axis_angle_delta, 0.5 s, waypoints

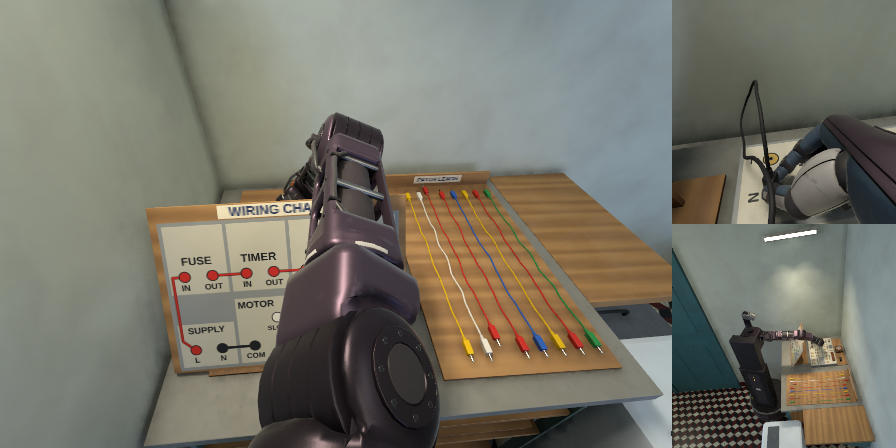R 333 -519 57, 12 68 -72, 98 -19 -2, 0, tips 15 30 104, 14 48 105, 5 37 53, -9 36 47, -18 35 43. Base. Head -80 42. Camera 61 -84 573, 13 -73 -67, -98 -17 0

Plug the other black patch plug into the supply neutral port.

position: -0.1 0.2 -1.1; rotation: -0.08 1.00 0.01 0.4; gripper: 0.0; thumb: 0.1 2.8 -1.4; index: 0.5 -2.6 -1.4; middle: 0.0 0.0 0.0; ring: 0.0 -0.1 -0.1; little: 0.0 0.0 0.0
base: 0.0 0.0 0.0
